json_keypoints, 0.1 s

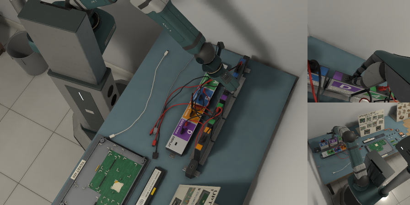R -14 -653 178, 19 1 -98, -40 -91 -9, 0, tips 13 38 125, 18 54 127, 7 45 63. Base. Camera -722 -698 1431, 39 22 -89, 35 -93 -7
{"arm": {"points": [-37.2, -653.9, 295.6, -9.9, -643.8, 178.7, -17.9, -662.1, 177.0], "thumb": [12.6, 38.2, 124.7], "index": [17.7, 54.4, 126.6], "middle": [6.6, 44.7, 62.7]}, "base": [0.0, 0.0, 0.000]}

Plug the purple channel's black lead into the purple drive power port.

{"arm": {"points": [-39.0, -652.3, 294.3, -10.4, -642.8, 177.7, -18.8, -661.2, 175.9], "thumb": [16.8, 59.2, 116.8], "index": [20.0, 32.6, 117.6], "middle": [6.6, 44.7, 62.6]}}
